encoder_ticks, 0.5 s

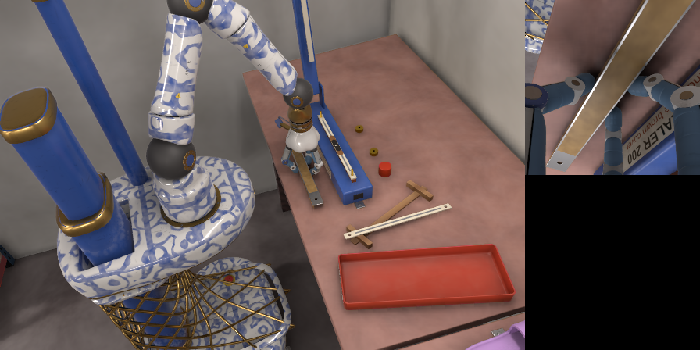R joints -46 29 -43 131 37 33 -21, 393 47 794, -1 0 -100, 100 -10 -1, 34, tips 0 -27 146, 20 14 146, -20 13 146. Torso joints 459. Camera 130 -788 1662, 11 70 -71, 94 -30 -15
1524,2374,1555,3543,2474,2423,1811,34,0,-27,146,20,14,146,-20,13,146,459

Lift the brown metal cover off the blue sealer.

1524,2374,1554,3542,2472,2426,1812,37,0,-29,147,21,14,146,-22,14,146,459
